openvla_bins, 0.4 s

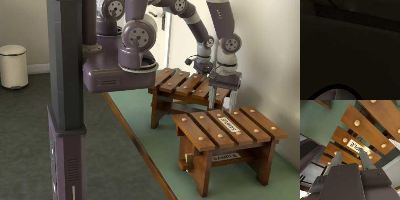R 238 21 1387, -5 91 42, 91 21 -36, 56. L 246 -73 2042, -5 91 42, 34 41 -85, 30. Base. Camera 842, 5 -91 -42

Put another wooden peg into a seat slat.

128 128 128 128 128 128 153 127 141 134 128 128 128 81 128 128 128
